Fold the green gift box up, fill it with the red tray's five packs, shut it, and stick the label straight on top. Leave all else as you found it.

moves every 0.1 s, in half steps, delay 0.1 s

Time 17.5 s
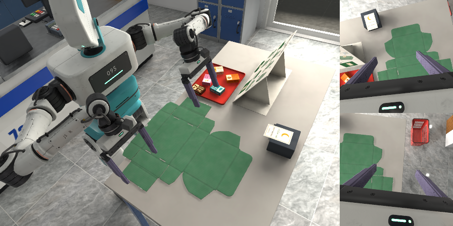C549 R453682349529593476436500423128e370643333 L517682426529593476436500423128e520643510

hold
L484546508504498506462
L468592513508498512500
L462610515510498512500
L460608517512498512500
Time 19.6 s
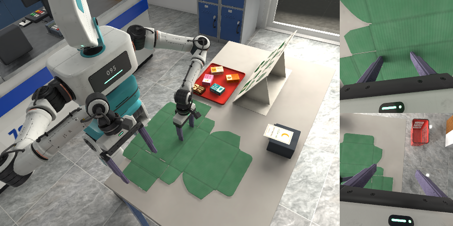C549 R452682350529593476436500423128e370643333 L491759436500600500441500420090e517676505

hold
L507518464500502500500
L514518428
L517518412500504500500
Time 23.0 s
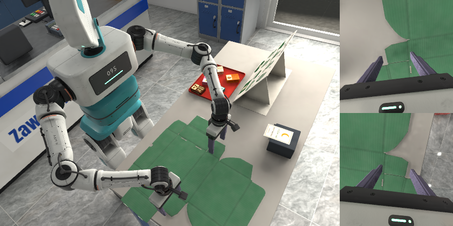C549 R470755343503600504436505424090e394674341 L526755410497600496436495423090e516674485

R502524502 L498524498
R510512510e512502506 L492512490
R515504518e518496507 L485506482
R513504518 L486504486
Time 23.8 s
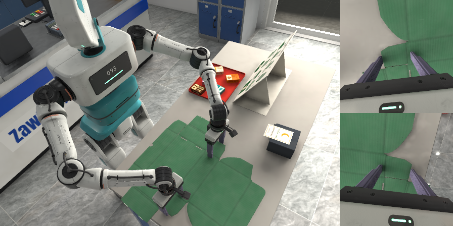C549 R471758344502600502435503424091e396674342 L525758408498600498436497423091e515675482

R514466516 L486466486
R515462520506498494500 L483462481494502506500
R519460523510498490494 L481460477490502510494
R521458525516498486500 L479458475484502514500
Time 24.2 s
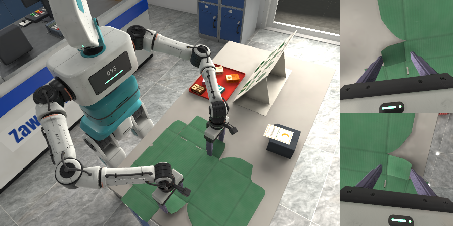C549 R472752345503600503435504424092e396672342 L524752407498600497436496423091e515673482

R521458527521498483484 L479458475479500517483
R523462529523498481500 L477462471477500519500
R525472531523498483483 L473472469477502519484
R523482527518500487500 L477482473482502515500e504500516
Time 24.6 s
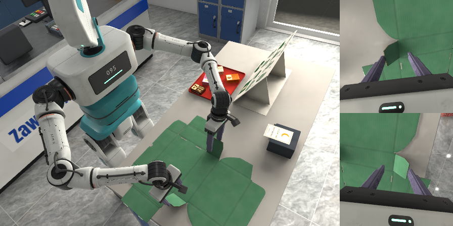C549 R475741348513598514437519425066e391670339 L521741404488598485437481424065e517671488

R525494529514500488485 L477496473488502512484
R527508533 L471510467
R533528539504498498494 L467526461496500504495
R541552547e537520521 L461552455
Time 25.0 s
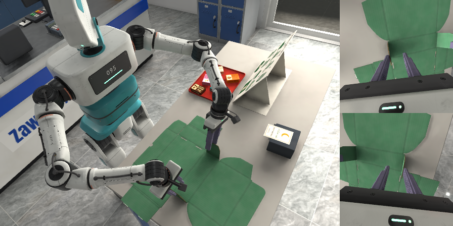C549 R480737355519596522438529427039e394671340 L516737397482596478438472427039e517671485

R541574547502500500500e537528525 L461574453
R531588533 L471590463
R523558527502500496500 L477558469496500502500
R510544516502500496500 L484544488496500502500
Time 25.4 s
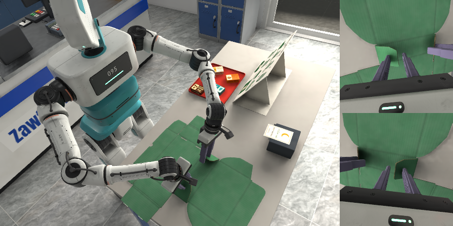C549 R488751364518596523439530427040e401678346 L509751388481596478439471427039e512678477

R506532508 L494532494
R504516502
R502506500 L500506500
R496482494496500504500 L506482506504500498500
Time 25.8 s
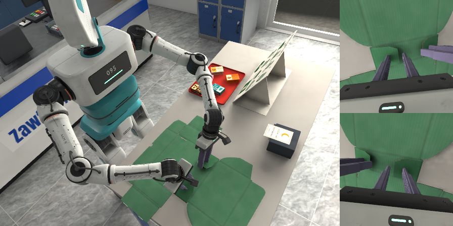C549 R489755365520595523439531427040e402679347 L507755387481595477439470427039e511680476

R486452486492500508500 L514452516508500492500
R467440469486500512500 L525438539514500486500e520454511
R445450458482500513500 L530450561518500485500e521454521
R421478472484500516500 L516480580518500487500
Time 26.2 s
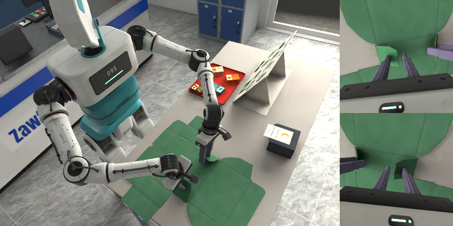C549 R484746361513598515437520425040e399672343 L511746393488598485437480425039e515672479

R404500491486500514540e445480470 L495502596516500488540
R402506505490500510540 L477504597510500492540
R408500509496500504540 L473500591504500498540
R410504493500500502540 L491504588502500500540
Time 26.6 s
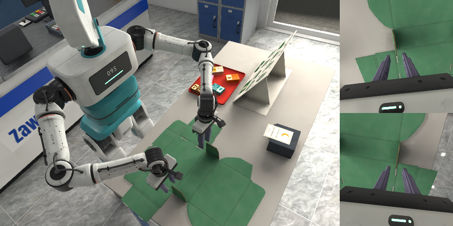C549 R464744359506600505436508424040e385669337 L509744413496600493436492424039e518670495

R413510473500500504540 L513508588504500500540
R417516460 L528514587504500500521
R421520454500500504500 L534522585e496490576
R423530458 L530530583502500500500
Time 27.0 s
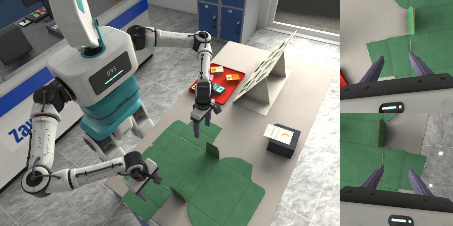C549 R445747352505600505436507424080e367669334 L512747432496600495436494423090e518669512

R431536466498500502500 L522534575504500498500
R457526481 L511524546
hold
hold
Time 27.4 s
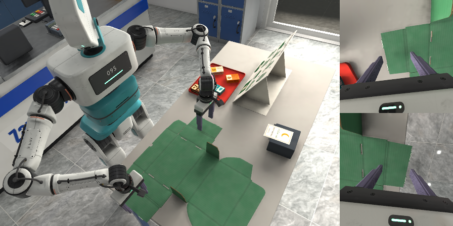C549 R433752346504600504436505424090e358669335 L516752445497600496436495423090e517669521

L500502500
hold
hold
R502516500 L498516498
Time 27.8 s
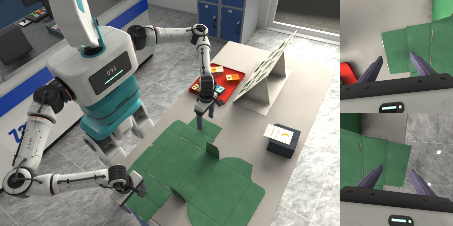C549 R434752346503600504436505424090e358669335 L516752445497600497436496423090e517669521

R502532500 L498532498
R502534502500498500500 L498534500
R502524502 L500524498
R508514512 L492512490
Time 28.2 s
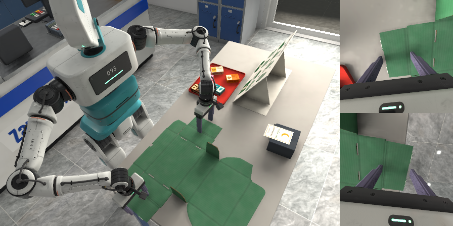C549 R434759347503600504436505423090e360671335 L516759445497600497436496423090e516671519

R515504518 L485504482
R514500514 L486504484
L490500488
R508490508e506494498 L490492488
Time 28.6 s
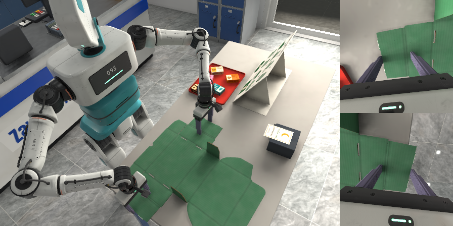C549 R435759348503600503436504423091e362672335 L515759443498600498436497423091e517672517

R508480510e504486496 L488480488
R510472512 L488470486
R512470514 L486468486
R515468518 L485468482
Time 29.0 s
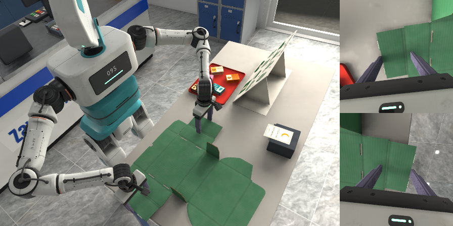C549 R436754349502600502436503423091e362669334 L514754443498600499436498423092e517671517

R519464523 L483466477
R523462527 L479464473
R525466529 L475464471e506484486
R527470531 L473468467
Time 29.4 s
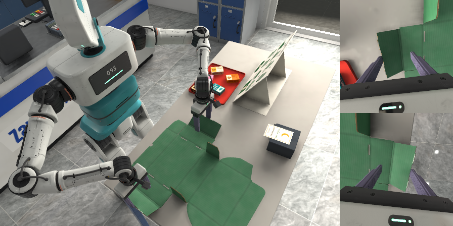C549 R438746352502600502436503424091e365667334 L512746440499600499436498423091e518668515

R525472531 L473472467
R515476518 L487476482
R504482504 L494480496
R488494486 L510494514
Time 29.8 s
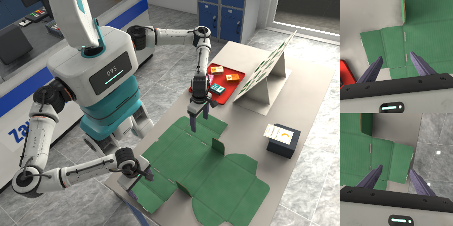C549 R442741356503600503436505423090e368667334 L508741435497600497436496423090e519666512

R473504471 L525506531
R461512473 L523512543
R452516487 L505514550
R447510528 L463510549
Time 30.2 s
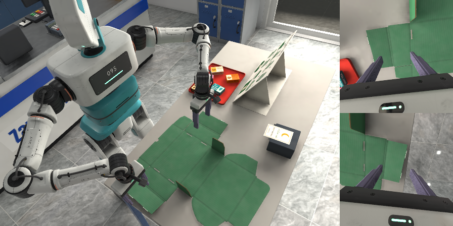C549 R434743351504600504436505423090e358666334 L512743444497600497436495423090e517666521

R448504571 L421506540
R461510593e496502502 L399510521
R477524601e522516501 L398522505
R487538598 L402540497
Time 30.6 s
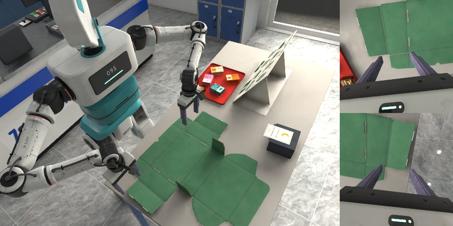C549 R426745367504600503436505423090e355666334 L495745449497600496436496423090e516667524

R487546588 L412548497
R490532554 L446530498
L482510499
hold
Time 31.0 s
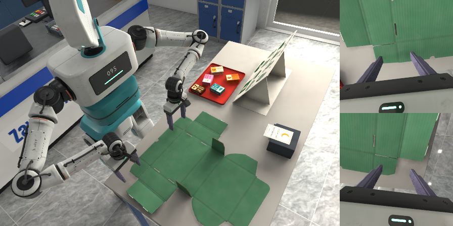C549 R424752382503600503436505423090e361673335 L480752449497600497436496423090e516675517

L500500500
R504498494 L508500500
R521486465500502500500 L544500501e501480520
R538476431 L582500500500502500500e501472532
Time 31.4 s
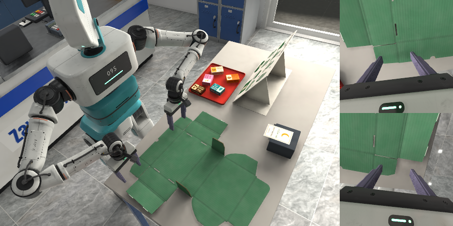C549 R425751378504600504436505424090e361672335 L484752449497600497436496423090e516673519

R547482413500502500500 L600500503e499472534
R549496409 L602500503
R549512411500502500500 L602498503500502500500
R544524421 L600500501
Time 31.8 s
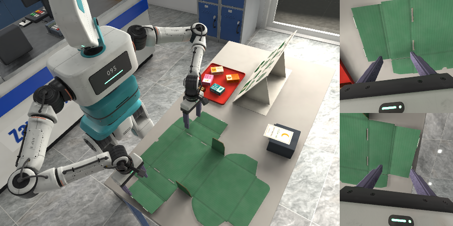C549 R436750359503600504435505424090e363670334 L506752449496600497435495424090e516668525

R525518453 L602500503
R508506484 L594498503
L558498502498502498500
hold
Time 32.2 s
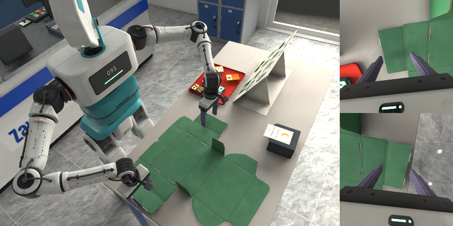C549 R439752353503600504435505425090e365670335 L524752450496600496434495425090e516667525

L502500500500500498500
hold
R500504500 L498504500
R502518502 L498518500
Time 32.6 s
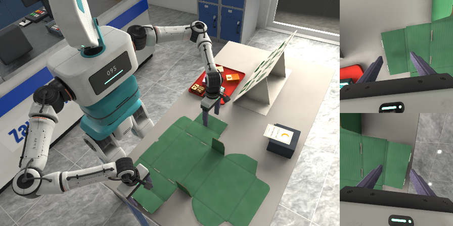C549 R439753353503600504435505425090e365670335 L524752450497600496434495425090e516667525

R502530502 L500532500
R502532502 L500532500
R502524502 L500524498
R510514510 L490514490
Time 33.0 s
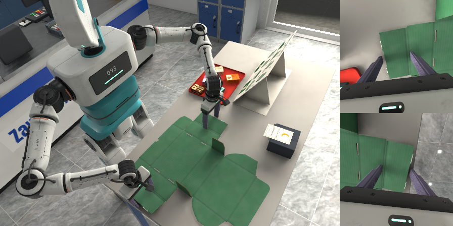C549 R440759354503600504434505425090e366673335 L524759450497600496434495425090e516670524

R515504518 L483504481
R515504520 L484504484
R510502512 L492500492
R510492512 L492492492
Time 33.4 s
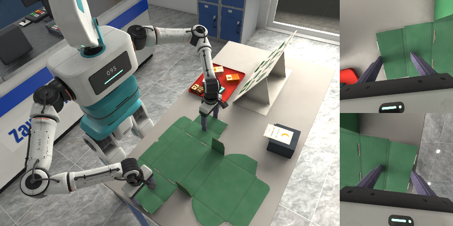C549 R441759355502600502434503425091e369674336 L522759448498600498434497425091e516671521

R510482512 L492480492
R510472512e502486496 L490472490
R510470512e504484496 L490470488e504484498
R512468514 L488468486
